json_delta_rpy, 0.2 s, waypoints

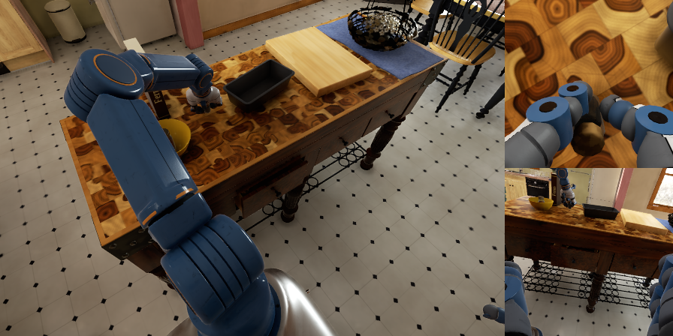R 452 -128 187, -3 99 -13, 99 5 10, 115, tips 0 -72 116, 15 70 117, -15 70 117. L 284 735 56, 21 39 -90, 88 -47 0, 11, tips 0 21 116, 16 -6 119, -17 -20 118. Camera 21 60 669, 32 48 -82, 83 -56 0

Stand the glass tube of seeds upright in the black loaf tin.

{"right": {"position": {"x": -0.1, "y": -0.2, "z": 0.0}}, "left": {"position": {"x": 0.3, "y": 0.1, "z": 35.7}, "rotation": {"roll": -0.4, "pitch": 0.3, "yaw": 0.5}, "grip": 0.00, "thumb": {"thumb_x": 0.0, "thumb_y": -3.6, "thumb_z": -0.9}, "index": {"index_x": -1.0, "index_y": -3.7, "index_z": 1.8}, "middle": {"middle_x": 3.0, "middle_y": 7.0, "middle_z": -3.0}}}
